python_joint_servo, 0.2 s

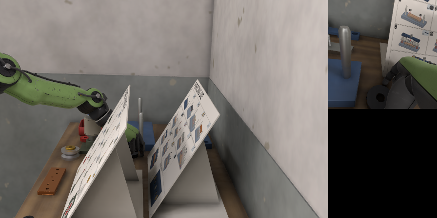R joints 11 31 58 -42 81, 514 -511 16, 33 10 -94, 29 -96 0, 45, tips 15 6 124, 15 88 125, 6 44 74, -10 40 66. Torso joints 885. Base. Camera -558 -1368 518, 80 54 -25, 57 -82 3
arm.servo_j([0.198, 0.540, 1.010, -0.726, 1.416])
arm.gripper.move(0.045)
arm.move_thumb(0.015, 0.006, 0.124)
arm.move_index(0.015, 0.088, 0.125)
arm.move_middle(0.006, 0.044, 0.074)
arm.move_ring(-0.010, 0.040, 0.066)
torso.move(0.885)
base.move(0.000, 0.000, 0.000)

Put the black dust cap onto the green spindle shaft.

arm.servo_j([0.198, 0.539, 1.010, -0.724, 1.414])
arm.move_thumb(0.015, 0.007, 0.124)
arm.move_index(0.015, 0.087, 0.125)
arm.move_ring(-0.010, 0.040, 0.065)
